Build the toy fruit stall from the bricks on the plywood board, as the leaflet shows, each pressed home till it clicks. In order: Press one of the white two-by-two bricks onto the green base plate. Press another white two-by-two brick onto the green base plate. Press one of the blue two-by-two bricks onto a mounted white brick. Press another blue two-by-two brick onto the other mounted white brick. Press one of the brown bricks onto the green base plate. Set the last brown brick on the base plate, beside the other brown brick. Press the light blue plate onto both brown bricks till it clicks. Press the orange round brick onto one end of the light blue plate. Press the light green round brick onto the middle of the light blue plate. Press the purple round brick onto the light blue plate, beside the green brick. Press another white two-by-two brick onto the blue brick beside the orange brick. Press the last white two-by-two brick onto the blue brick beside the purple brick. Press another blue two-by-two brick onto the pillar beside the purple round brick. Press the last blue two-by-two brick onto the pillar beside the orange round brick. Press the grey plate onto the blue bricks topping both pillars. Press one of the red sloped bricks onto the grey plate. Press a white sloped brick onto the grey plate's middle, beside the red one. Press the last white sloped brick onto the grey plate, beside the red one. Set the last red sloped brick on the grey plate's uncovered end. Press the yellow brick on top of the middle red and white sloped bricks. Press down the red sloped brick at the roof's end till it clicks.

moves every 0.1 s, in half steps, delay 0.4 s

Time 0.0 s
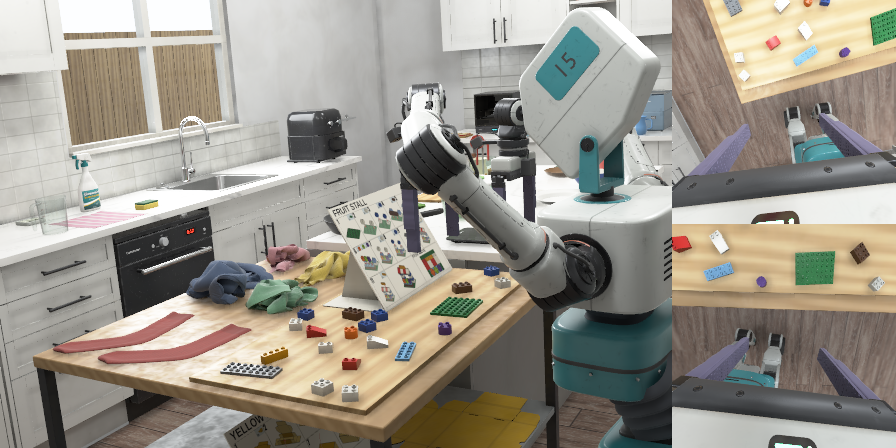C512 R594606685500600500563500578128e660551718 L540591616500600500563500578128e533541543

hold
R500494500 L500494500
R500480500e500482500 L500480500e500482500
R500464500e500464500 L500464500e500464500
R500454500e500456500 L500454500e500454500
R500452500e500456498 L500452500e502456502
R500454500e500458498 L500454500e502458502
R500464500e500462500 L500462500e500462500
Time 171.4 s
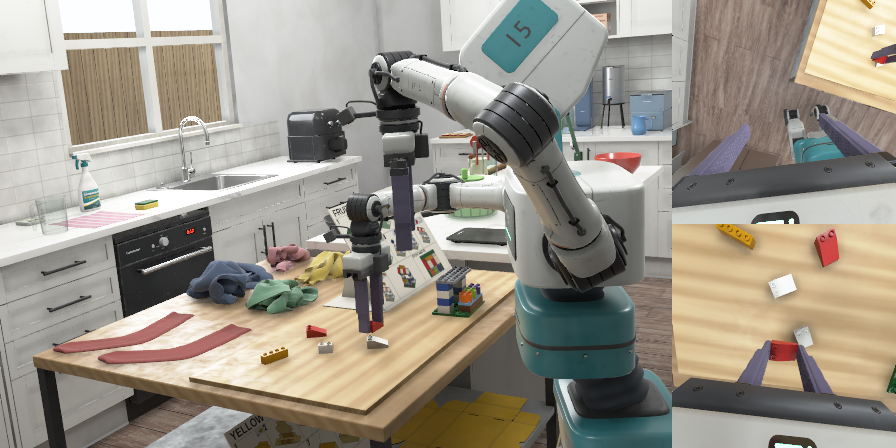C512 R511646668499600499560501580047e562586724 L523576563500600500512500599128e555526497

R549474561500536500500
R549476563500536500500
R549478563500538498500
R551484563500538498500
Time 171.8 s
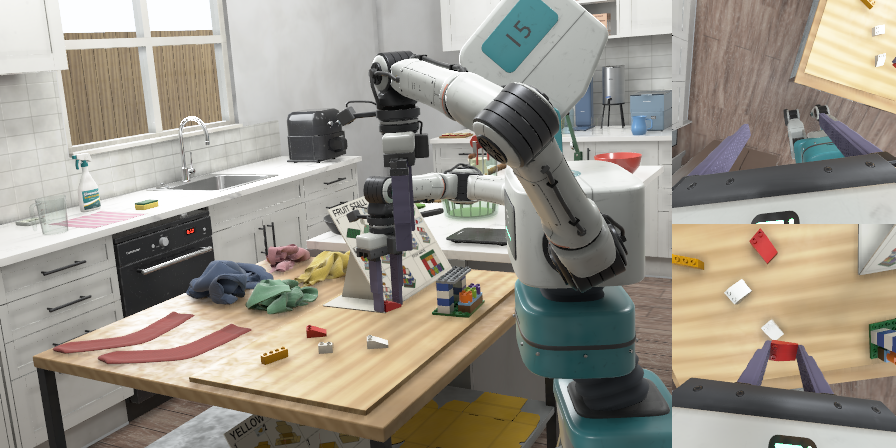C512 R522640681499600500581501559047e577583732 L523576563500600500512500599128e555526497

R551490563502538498500
R552494565502536498500
R552498565500536498500
R552500565500538500500
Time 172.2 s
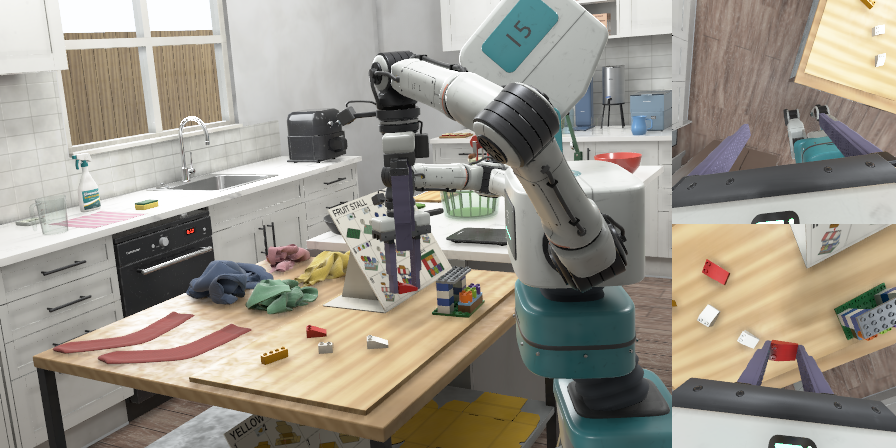C512 R533635695499600499594501534047e595581736 L523576563500600500512500599128e555526497

R552500565502538500500
R552502565502538500500
R552504565500538500500e573502486
R554504564500536498500
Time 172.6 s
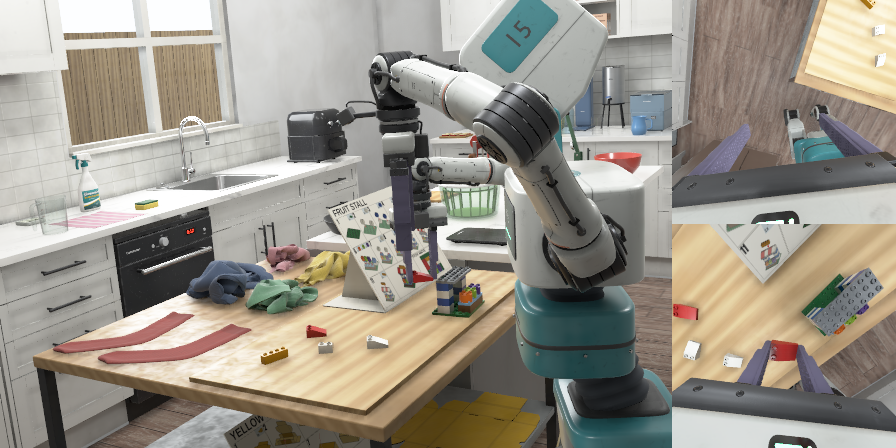C512 R544634709500600499600500506047e613580736 L523576563500600500512500599128e555526497

R554504564500536498500
R551506563502536500500
R547508559502534500500
R533514543502526500500
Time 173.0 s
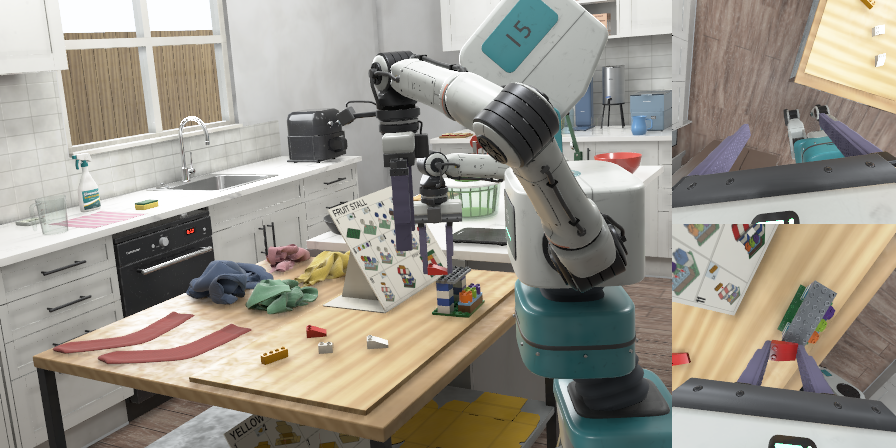C512 R555635723500600499598500478047e629580733 L523576563500600500512500599128e555526497

R519520524500516500500
R507516509
R500508504
R500504500
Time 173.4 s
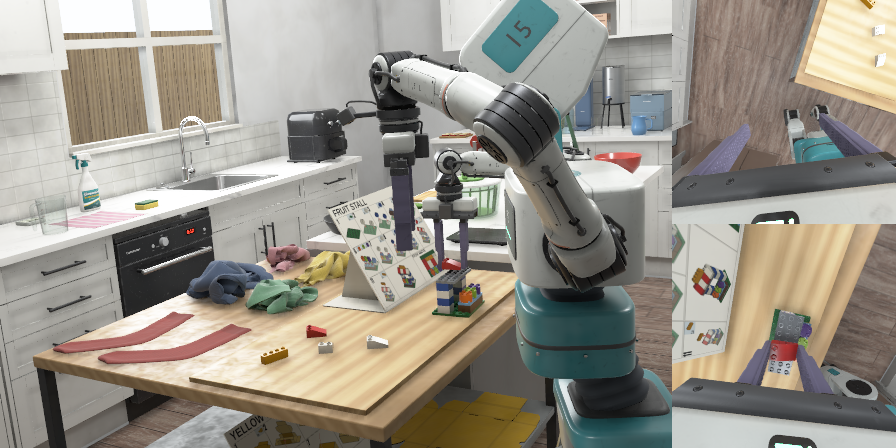C512 R565637735500600500589500455047e640579729 L523576563500600500512500599128e555526497

hold
hold
hold
hold
R500504504
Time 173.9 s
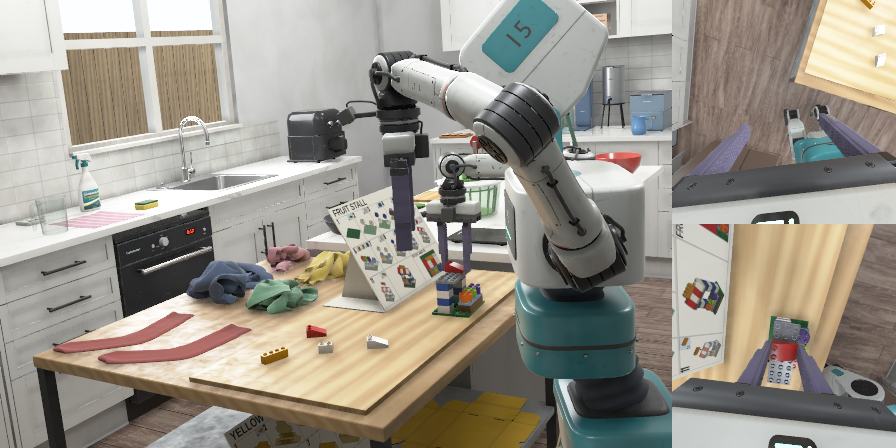C512 R566639736500600500588500453047e641578728 L523576563500600500512500599128e555526497

R501504508
hold
R500504504
R500508502
R500512502
R500518500
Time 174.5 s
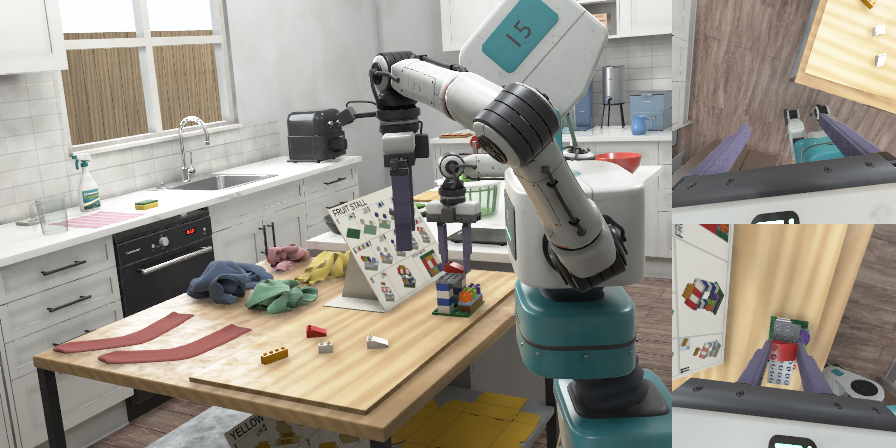C512 R566639737500600499588500453047e641578728 L523576563500600500512500599128e555526497

R500524500
R500526498
R500528498
R500530498
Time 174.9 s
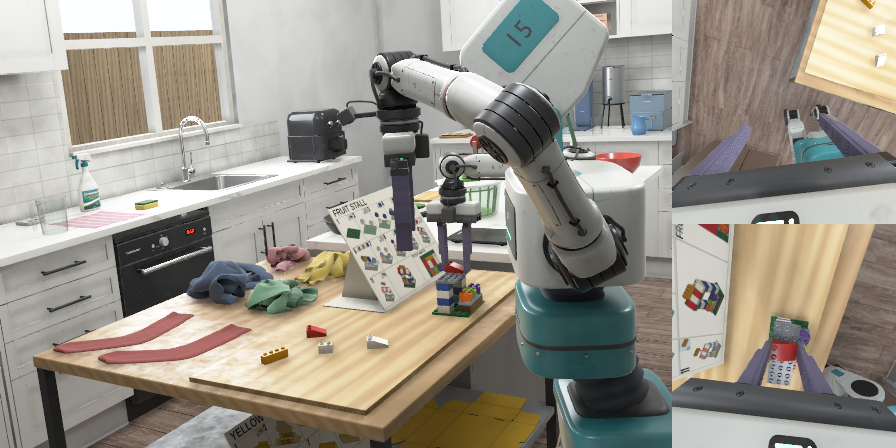C512 R566640737499600500588501453047e641578728 L524576563500600500512500599128e555526497

R500528498
R500516498
R500502498e502506500
R500500498e500506500
Re502502500
